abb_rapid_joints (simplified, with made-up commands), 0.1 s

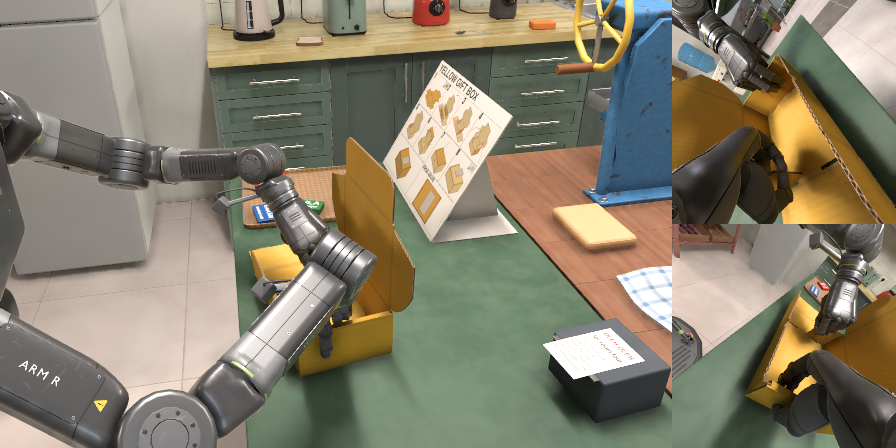R joints 51 22 -49 81 73 -81 -49, 485 -58 45, 2 -7 -100, 0 100 -7, 13, tips 15 33 123, 24 60 125, 6 62 124, -10 43 55, -21 40 55. L joints 43 38 -47 93 69 -61 -48, 515 151 38, 29 5 -96, -21 98 -1, 0, tips 16 -38 106, 19 -52 107, 7 -45 62, -10 -43 56, -22 -42 50. Torso joints 346. Base. Camera 331 -809 688, 20 85 -49, 97 -25 -3
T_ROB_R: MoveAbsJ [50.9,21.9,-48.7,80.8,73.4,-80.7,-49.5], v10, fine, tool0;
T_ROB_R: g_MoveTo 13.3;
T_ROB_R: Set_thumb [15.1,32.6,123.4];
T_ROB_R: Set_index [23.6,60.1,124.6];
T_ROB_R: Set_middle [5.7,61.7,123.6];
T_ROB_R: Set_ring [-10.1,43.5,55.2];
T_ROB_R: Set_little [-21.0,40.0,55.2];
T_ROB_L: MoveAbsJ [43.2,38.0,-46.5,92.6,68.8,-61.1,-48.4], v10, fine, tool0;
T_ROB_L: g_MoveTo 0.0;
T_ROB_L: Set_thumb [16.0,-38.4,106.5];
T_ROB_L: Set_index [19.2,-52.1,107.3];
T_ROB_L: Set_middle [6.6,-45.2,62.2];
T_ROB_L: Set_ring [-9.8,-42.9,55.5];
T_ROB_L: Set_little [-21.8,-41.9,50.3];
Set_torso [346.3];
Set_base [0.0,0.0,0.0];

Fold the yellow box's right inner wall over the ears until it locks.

T_ROB_R: MoveAbsJ [50.0,21.8,-48.9,78.8,73.6,-80.6,-50.4], v100, fine, tool0;
T_ROB_R: g_MoveTo 0.0;
T_ROB_R: Set_thumb [17.1,51.7,117.1];
T_ROB_R: Set_index [21.9,52.8,121.7];
T_ROB_R: Set_middle [6.1,56.1,121.5];
T_ROB_R: Set_ring [-10.1,43.5,56.2];
T_ROB_R: Set_little [-21.0,40.0,53.2];
T_ROB_L: MoveAbsJ [43.3,37.9,-46.6,92.4,68.7,-61.1,-48.5], v20, fine, tool0;
T_ROB_L: g_MoveTo 0.6;
T_ROB_L: Set_thumb [21.8,-62.3,88.2];
T_ROB_L: Set_index [24.7,-32.0,91.0];
T_ROB_L: Set_middle [6.6,-44.8,62.9];
T_ROB_L: Set_ring [-10.1,-42.5,55.6];
T_ROB_L: Set_little [-21.5,-41.5,51.0];
